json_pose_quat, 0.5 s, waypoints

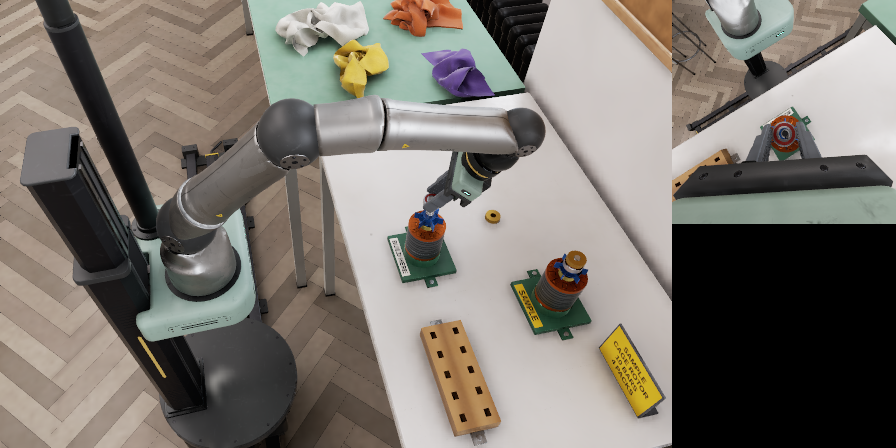R 507 -90 195, -44 24 -87, 48 87 0, 34. Base. Camera 176 -701 976, 14 60 -79, 97 -23 0
{"arm": {"position": [0.507, -0.090, 0.195], "rotation": [0.251, -0.242, -0.935, -0.065], "gripper": 0.034}, "base": [0.000, 0.000, 0.000]}

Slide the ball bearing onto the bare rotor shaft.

{"arm": {"position": [0.508, -0.090, 0.192], "rotation": [0.250, -0.243, -0.935, -0.065], "gripper": 0.000}}
